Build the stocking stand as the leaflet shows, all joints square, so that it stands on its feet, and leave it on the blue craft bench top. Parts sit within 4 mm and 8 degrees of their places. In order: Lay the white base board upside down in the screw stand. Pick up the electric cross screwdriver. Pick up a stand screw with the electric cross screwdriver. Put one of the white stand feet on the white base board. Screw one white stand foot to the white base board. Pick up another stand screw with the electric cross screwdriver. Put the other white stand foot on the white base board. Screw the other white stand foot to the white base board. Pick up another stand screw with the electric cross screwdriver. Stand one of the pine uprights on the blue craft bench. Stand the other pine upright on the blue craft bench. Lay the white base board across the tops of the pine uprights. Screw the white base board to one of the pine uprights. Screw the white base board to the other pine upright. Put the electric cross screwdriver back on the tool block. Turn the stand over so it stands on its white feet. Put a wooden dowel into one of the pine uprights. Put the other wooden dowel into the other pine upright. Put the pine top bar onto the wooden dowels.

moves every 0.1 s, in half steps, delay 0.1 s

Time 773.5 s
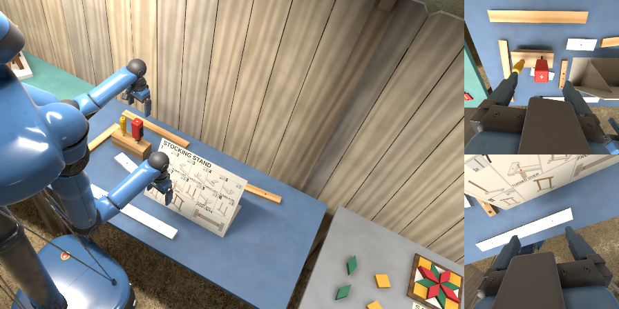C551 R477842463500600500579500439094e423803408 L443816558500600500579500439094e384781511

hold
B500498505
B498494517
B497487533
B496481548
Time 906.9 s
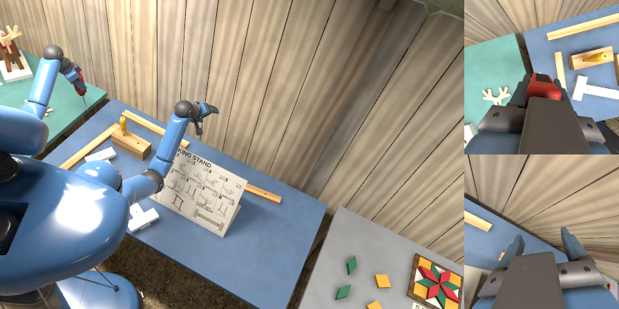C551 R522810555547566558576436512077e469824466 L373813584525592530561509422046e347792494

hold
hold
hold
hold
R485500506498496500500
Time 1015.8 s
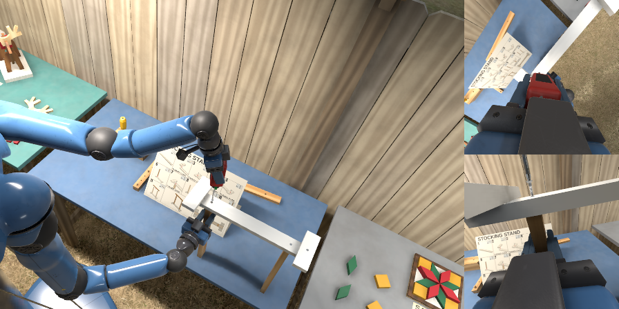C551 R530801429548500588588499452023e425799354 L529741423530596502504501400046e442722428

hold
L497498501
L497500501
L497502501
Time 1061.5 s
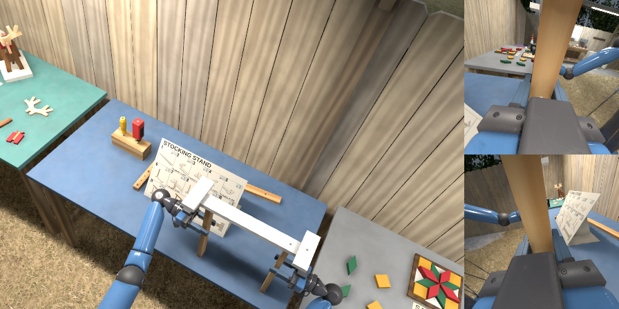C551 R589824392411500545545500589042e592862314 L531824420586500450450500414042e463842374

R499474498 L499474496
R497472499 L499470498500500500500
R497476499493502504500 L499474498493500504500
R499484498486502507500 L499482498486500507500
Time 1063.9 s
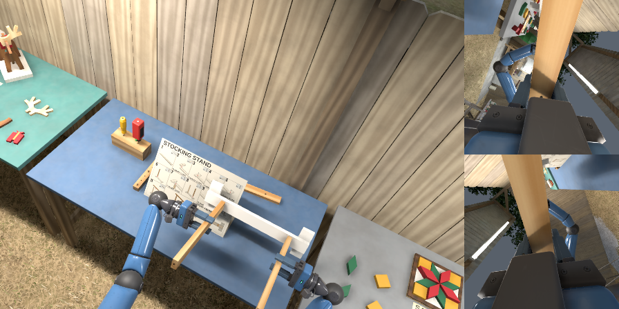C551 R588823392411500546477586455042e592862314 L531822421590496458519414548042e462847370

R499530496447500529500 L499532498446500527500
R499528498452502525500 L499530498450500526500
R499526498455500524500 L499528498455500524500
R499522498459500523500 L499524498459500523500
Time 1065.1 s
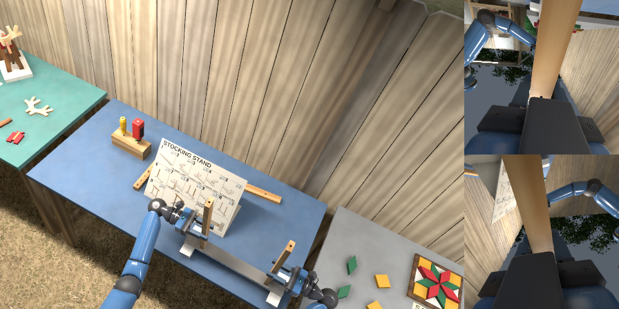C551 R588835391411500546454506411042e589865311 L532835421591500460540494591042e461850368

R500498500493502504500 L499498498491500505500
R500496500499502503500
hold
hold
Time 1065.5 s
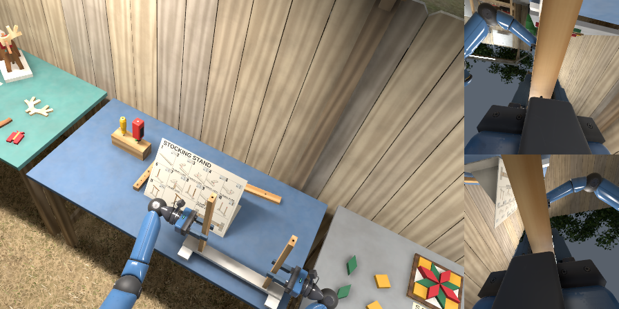C551 R588835391411500546454501411042e589865311 L532835421591501460540499591042e461850368

R499500498 L499500498
R498504501 L499504498
R498508501500500500500 L497508499
R498510501 L497512499
R498512501 L499514498498500501500
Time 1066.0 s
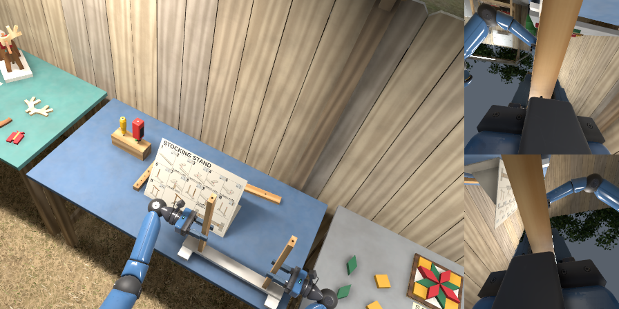C551 R588837392411500546454501411042e589866311 L531837421592501460540499592042e461851367

R500510500498502501500 L499512498
R499506498 L499506498
R499502498 L499502498
L499500498
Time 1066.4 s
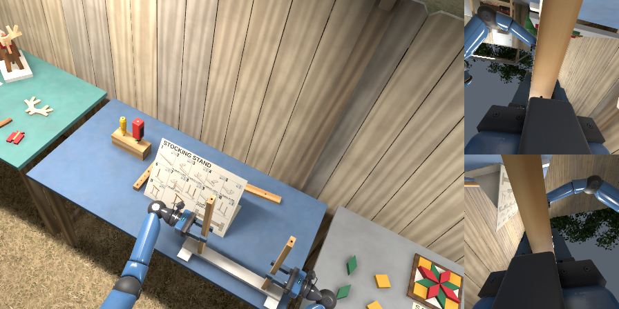C551 R588839392411500546454500411042e588866310 L531839421592500460540500592042e461851367

hold
R500498500499502503500
hold
hold
R500500500499500503524 L499500498498500501524
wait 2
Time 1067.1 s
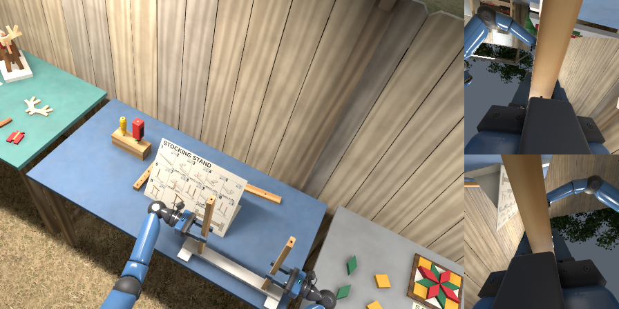C551 R588839392411500546454500411042e588866311 L531839421592500460540500592042e461851367

L500500500
R507498496 L491500505
R514498491 L480498509
R528498484 L463498515
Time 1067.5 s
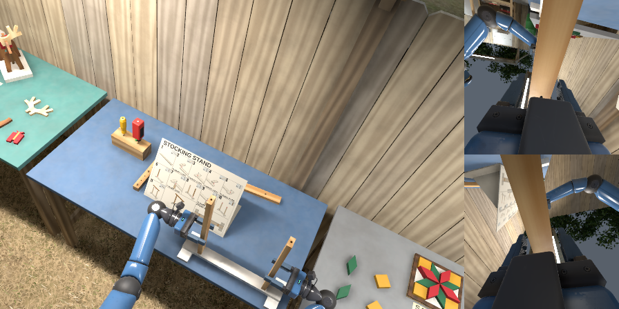C551 R589840391411500546454499411066e589866310 L530840422592500460540501592066e460850368

R539500478 L451500523501500502500
R545500476 L451508530508500506500
R543498479 L460516537517500511464
R533498484 L474528541530500519500
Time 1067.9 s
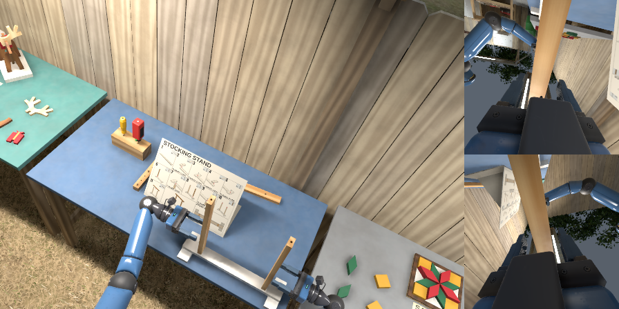C551 R598840387411500546454499411066e594864309 L520841427591504460540498592066e456845373

R518500490 L480536545541502526500
R507500496 L474538547544504529500
L464536550545504533500
L452532552546506535500
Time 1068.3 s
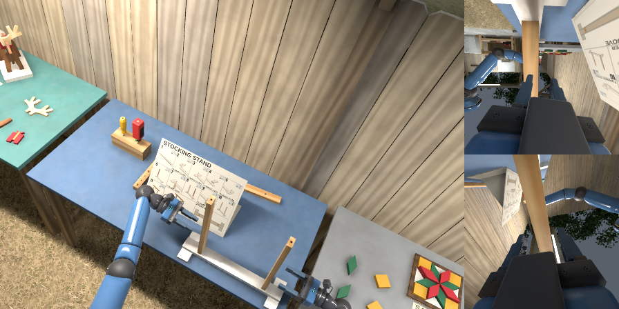C551 R602840385411500546454499411066e595863309 L514849437587534464544479587030e455833380

L440526554546508535500
L431522558546506535500
L422518561546506535500
L415514565545506537500
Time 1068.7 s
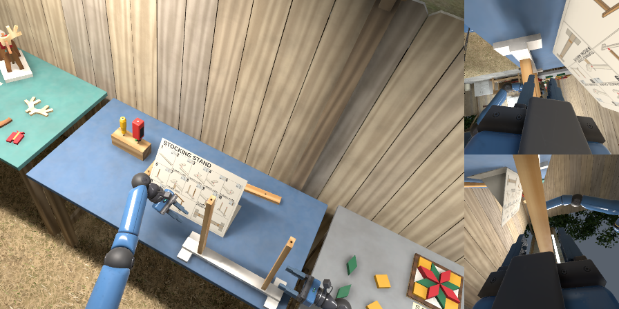C551 R601840385411500546454499411066e595863309 L501855450572565477556464574030e452823384

L409512567545504537500
L407510568545504537500
L404510571545504537500
L407508572547504537500
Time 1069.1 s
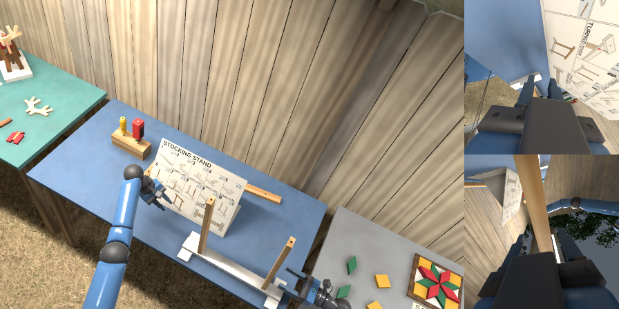C551 R601840385411500546454499411066e595863309 L480857465550587501570459559030e448819386

L412508570546506535500
L420510568544508536500
L425510566543508538500
L435510563543512538500
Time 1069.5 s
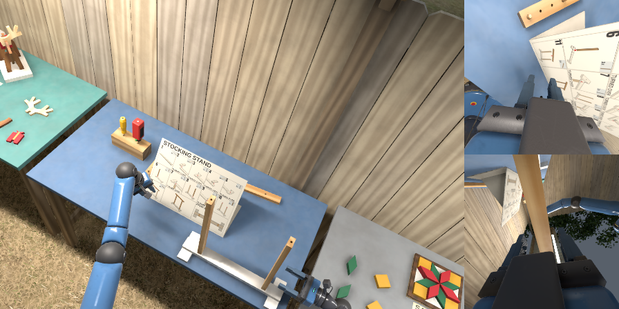C551 R601840385411500546454499411066e595863309 L461859480526592529584463541030e446822385

L446512559543514538500
L458514555540516537500
L471514550538520538500
L483516542535522539500
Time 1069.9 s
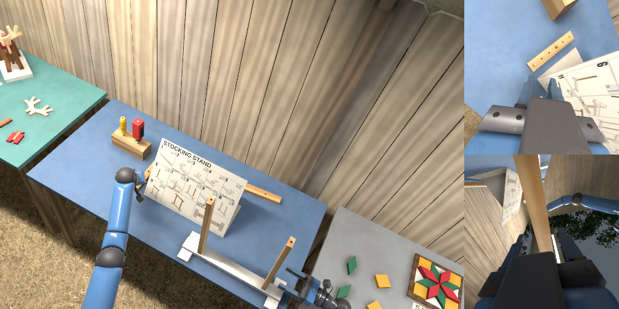C551 R601840385411500546454499411066e595863309 L449862493505584554596480521030e446829382

L493520534531520534500
L500526523520514523500
L501534510511508513500
L501530504
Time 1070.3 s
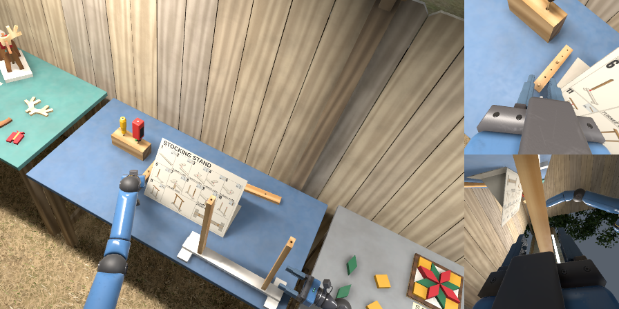C551 R601840385411500546454499411066e595863309 L448867500496572569600499506030e448835379

L500522500503500501500
L500508500
hold
hold
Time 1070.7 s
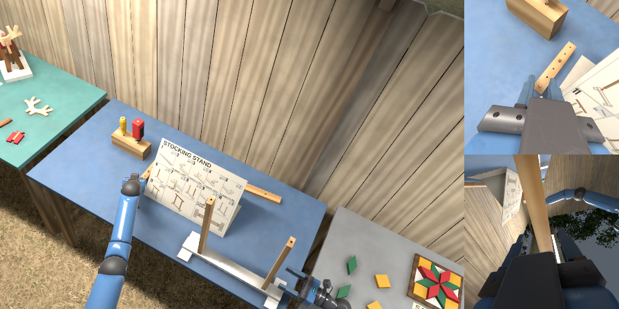C551 R601840385411500546454499411066e595863309 L448871500495571570600501505030e448836379

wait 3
L500500500
hold
hold
L502506499
L502512499
L501518502501502497500
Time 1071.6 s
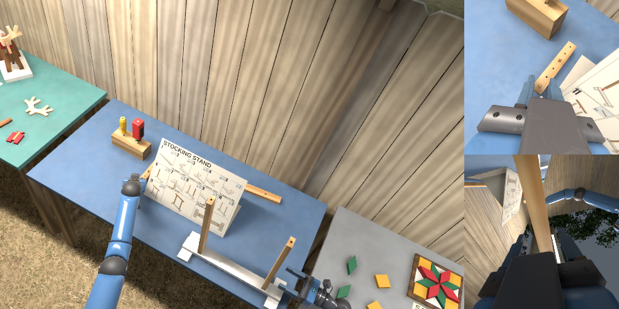C551 R601840385411500546454499411066e595863309 L448872500496571570600501506030e448836379

L501520502
L500518500
L500514500
L500508500
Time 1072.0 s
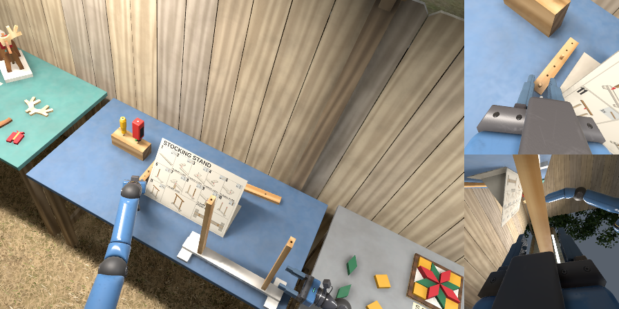C551 R601840385411500546454499411066e595863309 L448877500497571571600500505030e448836379

L500504500
hold
L499500498
L499500498500500500470
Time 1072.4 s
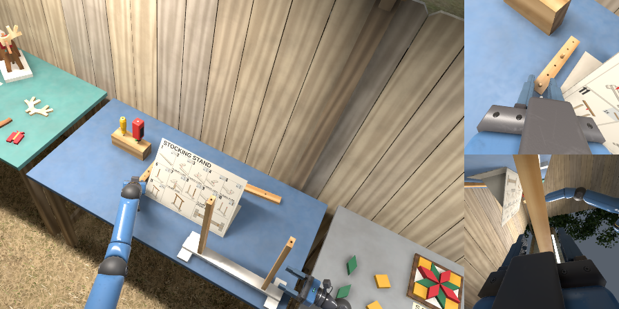C551 R601840385411500546454499411066e595863309 L448877500497571571600500505030e448836379

hold
hold
hold
hold
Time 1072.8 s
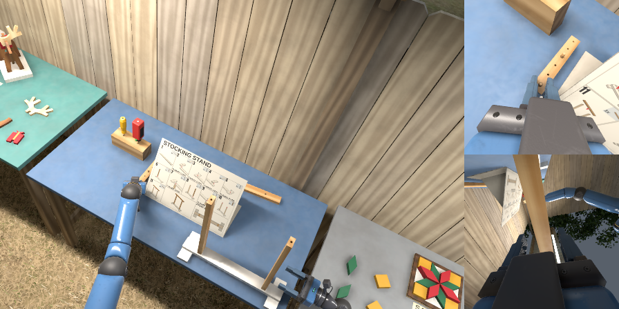C551 R601840385411500546454499411066e595863309 L448877500497571571600500505007e448836379

hold
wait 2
L500492500
L500486500
L500476500
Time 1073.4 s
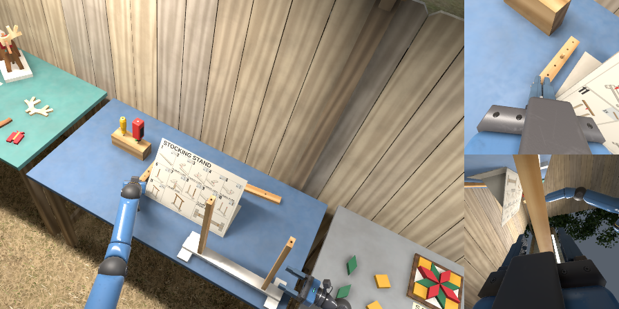C551 R601840385411500546454499411066e595863309 L448876500497571571600500505006e448836379

L502464499
L504446499
L511430496498504501500
L532414493492510501500
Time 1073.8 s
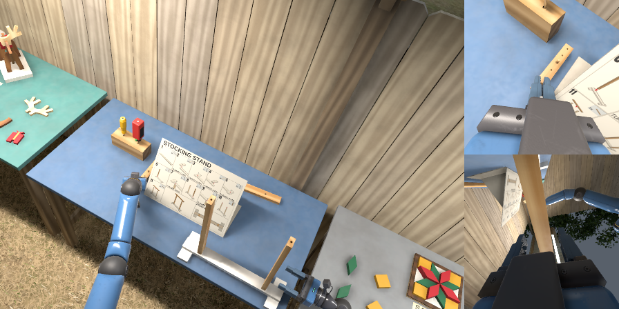C551 R601840385411500546454499411066e595863309 L449865500498571570600500504006e448835379

L553404488490516501500
R501500497 L564400484490518501500
L567402481492520501500
L569400480494518502500
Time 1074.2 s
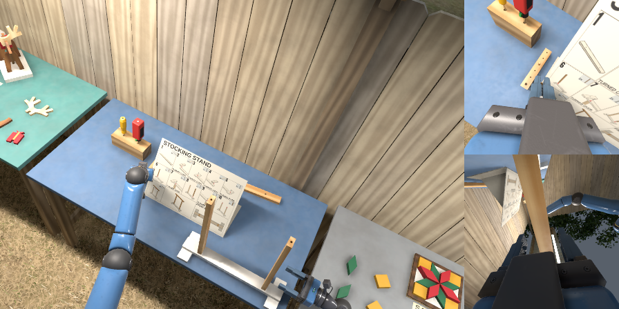C551 R602840385411500546454499411066e595863309 L462843497506576565600501490006e453825383

L568402477494518502500
L571404473496516501500
L571406471498516501500
L574406468499516503500
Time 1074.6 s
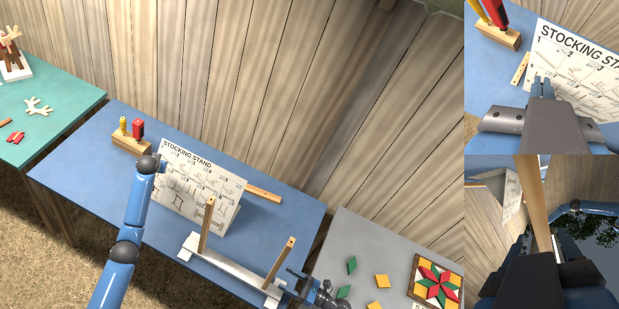C551 R602840385411500546454499411066e595863309 L478822491513578562597502478006e460815386

L575408466499514503500
L574410462501512502500
L575412459503512501500
L576414457503512501500
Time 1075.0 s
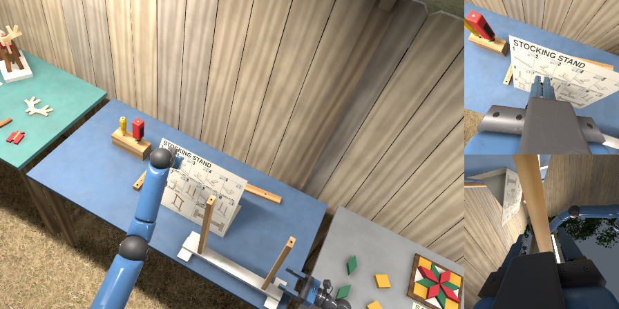C551 R602840385411500546454499411066e595863309 L495802483518577561595503468006e468805386

L577418452502512499500
L577420448502512499500
L577422446504510499500
L578426444504510499500
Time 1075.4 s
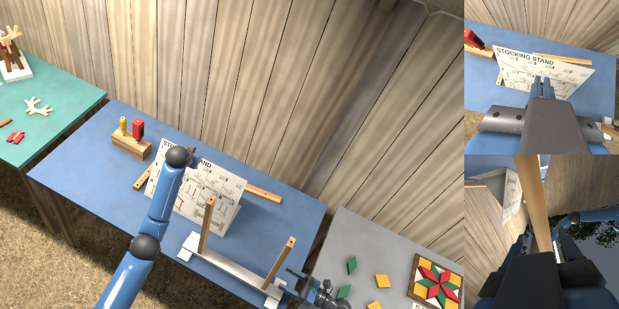C551 R602840385411500546454499411066e595863309 L512784472523576561592504460006e478796383

L581430440504512499500
L582434436503512497500
L580436432503510497500
L581442430503510497500
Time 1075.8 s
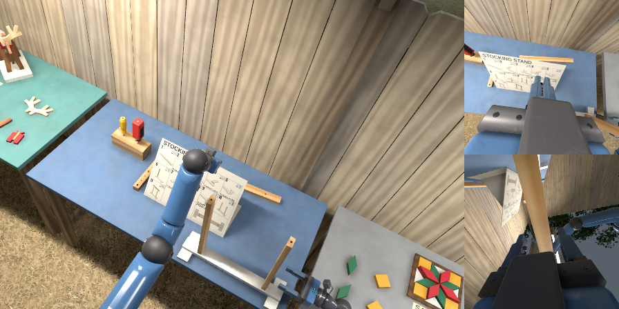C551 R602840385411500546454499411066e595863309 L530769458529574561588504453006e489789378

L583446427503512497500
L583452423503514497500
L585460420502514495500
L586466418502516495500
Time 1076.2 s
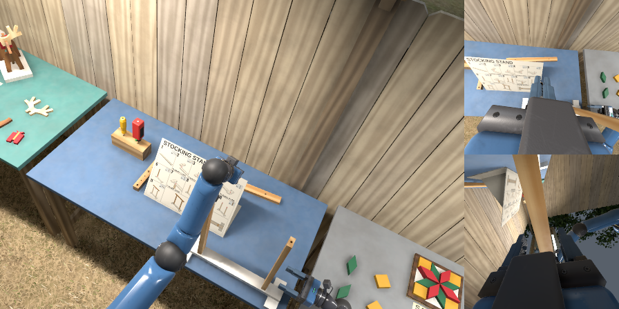C551 R602840385411500546454499411066e595863309 L549759441537572559583503444006e500784371

L585474416502516495500
L586482411501518496500
L586490411499520498500
L585498409499520498500
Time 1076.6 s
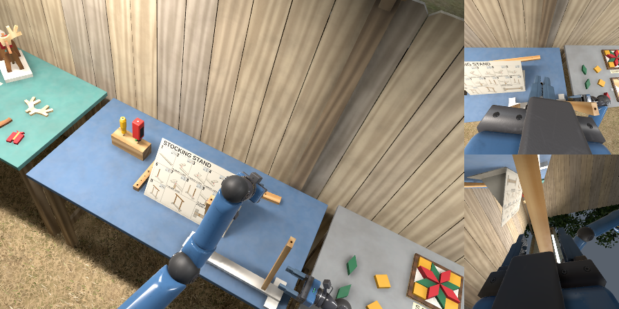C551 R602840385411500546454499411066e595863309 L568755421547570554575501434006e511782361

L583508408499520498500
L580518407499522498500
L578526407498524501500
L572532414498522501500
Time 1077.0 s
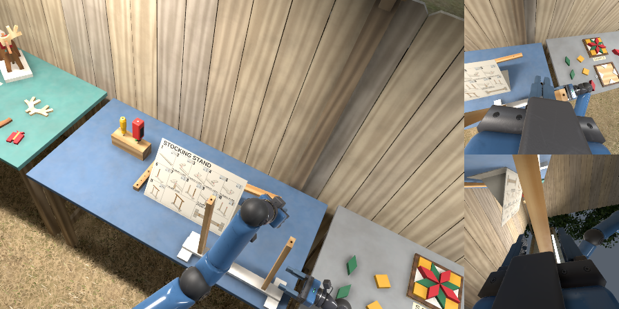C551 R602840385411500546454499411066e595863309 L586758401555570545563500422006e520786351

L559536425498520501500
L535538454498514501500
L513534483
L499526498
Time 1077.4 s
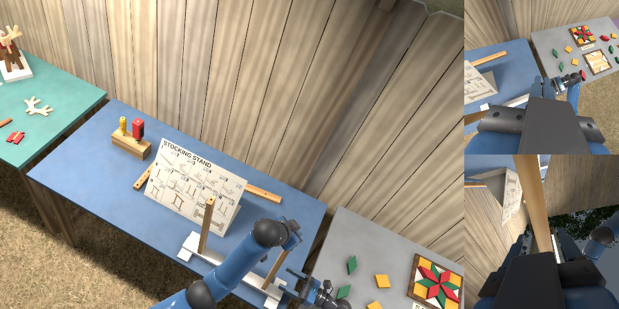C551 R602840384411500546454499411066e595863309 L594766390559571539555500416006e524793346

L498516501
hold
hold
hold
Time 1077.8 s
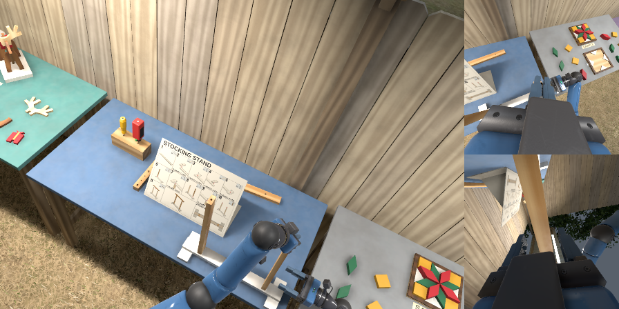C551 R602840385411500546454499411066e595863309 L594768390559571539555500416006e524795346

L498500501
hold
hold
L499500498
L499504498501500502500
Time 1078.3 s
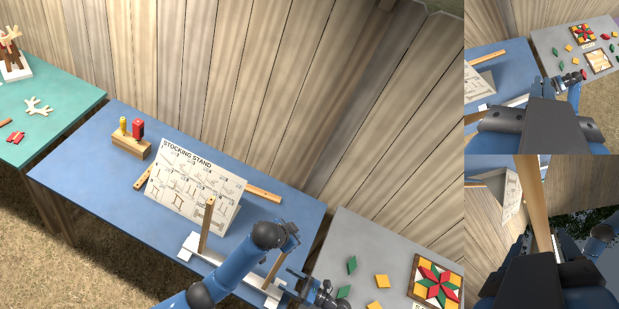C551 R602840385411500546454499411066e595863309 L594769390559571539555500416006e524795346

L497508499499500503500
L497510497
L497512499
L500514500
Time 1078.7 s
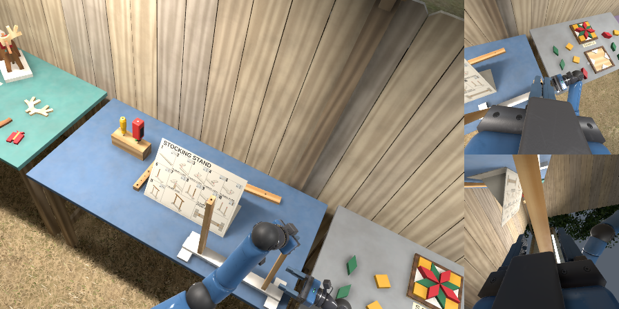C551 R602840385411500546454499411066e595863309 L594771390559571538555500416006e524797346

L501516502
L501520502
L503526503
R501500502 L504528505
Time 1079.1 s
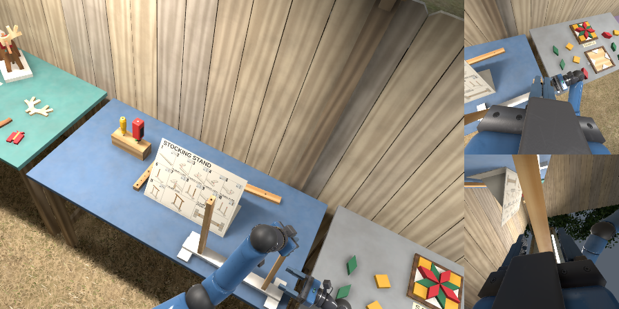C551 R601839384411500546454499411066e595863309 L594773390559571539555500416006e524800346

L504532507
L506534506
L506534506
L507534508
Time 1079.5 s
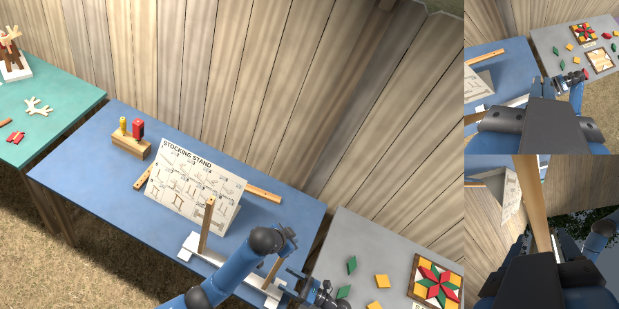C551 R601839384411500546454500411066e595863309 L594775390561569539555500416007e523803345

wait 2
L504526507
L504520505
L501512502
L498504501496500506524
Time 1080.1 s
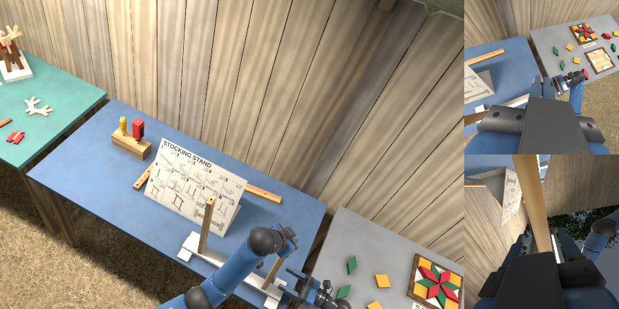C551 R601839384411500546454499411066e595863309 L594775390560570539555500416006e523802345

hold
L498502501
hold
hold
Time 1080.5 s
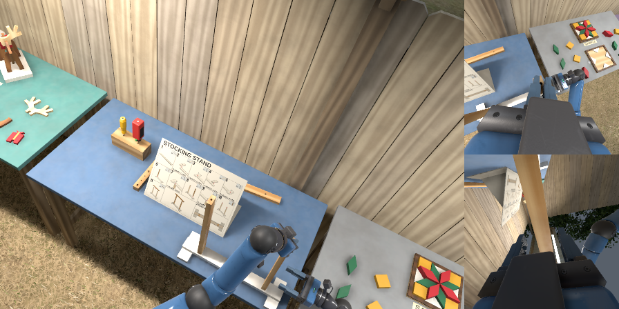C551 R602839385411500546454499411066e595863309 L594775390559571538555500416025e523801346

L502502499500500500500
L500500500
L500494500
L498488501
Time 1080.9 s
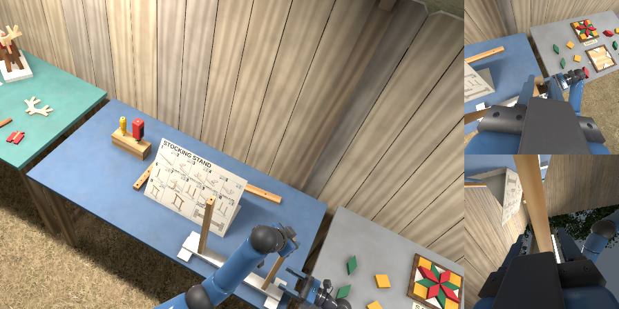C551 R602839385411500546454499411066e595863309 L594775390559572538555500416030e523800346

L499480498
L499474498
L499476498
L500484500
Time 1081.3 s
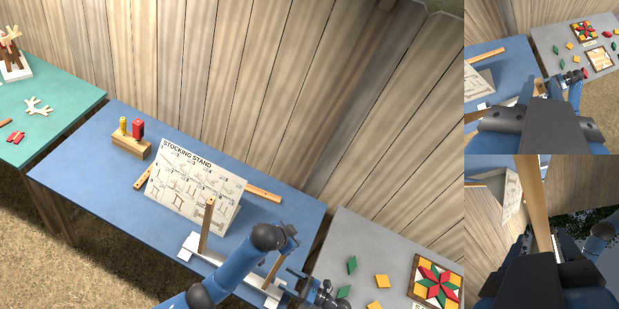C551 R602839385411500546454499411066e595863309 L594771390559572538555500416030e524796346

hold
hold
hold
L503502501502500499500
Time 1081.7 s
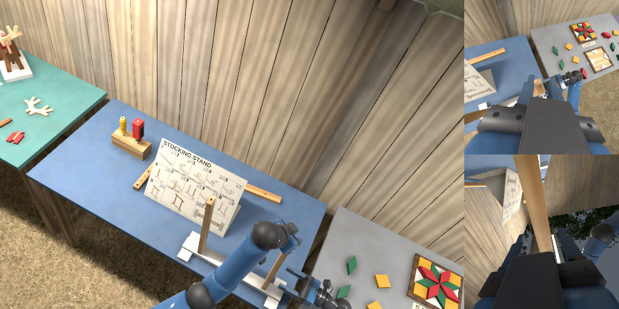C551 R602840385411500546454499411066e595863309 L594769390559572538555500416030e524795346

L505502502502500499470
L505502502
hold
hold
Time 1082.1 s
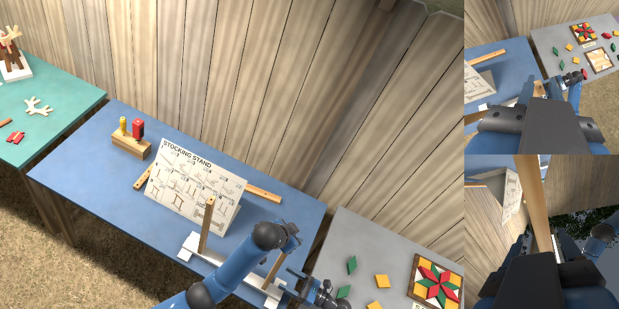C551 R602840385411500546454499411066e595863309 L595770390559571538555500416022e524795346

hold
hold
hold
L500506500
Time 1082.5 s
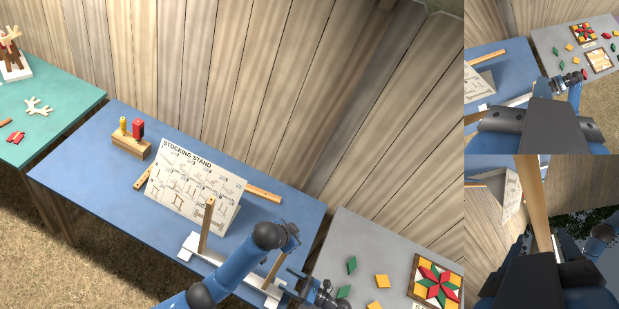C551 R602840385411500546454499411066e595863309 L595770390559571538555500416000e524795346

L500514500
L501518502
L503518503
L506526504500500500500
